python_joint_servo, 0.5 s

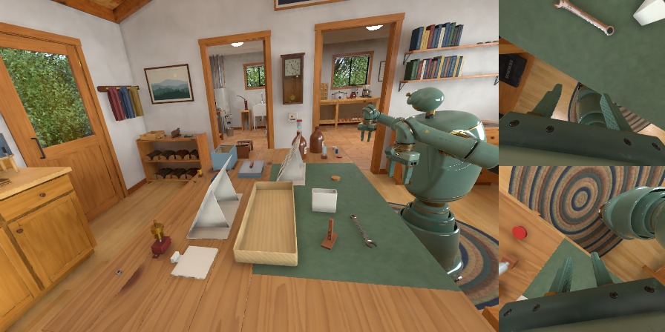R joints 119 83 -78 142 162 -133 -120, 320 -316 196, 0 0 -100, -78 63 0, 33. L joints 128 77 -93 111 155 -138 106, 432 406 220, 0 1 -100, 31 -95 -1, 68. Torso joints 215. Base. Camera 902 1303 630, 17 -92 -36, -98 -16 -8
right.servo_j([2.083, 1.447, -1.363, 2.480, 2.827, -2.313, -2.095])
right.gripper.move(0.033)
left.servo_j([2.240, 1.351, -1.615, 1.943, 2.709, -2.412, 1.858])
left.gripper.move(0.068)
torso.move(0.215)
base.move(0.000, 0.000, 0.000)

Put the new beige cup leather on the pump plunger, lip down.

right.servo_j([2.082, 1.450, -1.363, 2.479, 2.825, -2.313, -2.100])
left.servo_j([2.241, 1.349, -1.615, 1.945, 2.709, -2.412, 1.861])
base.move(0.028, 0.075, -0.036)
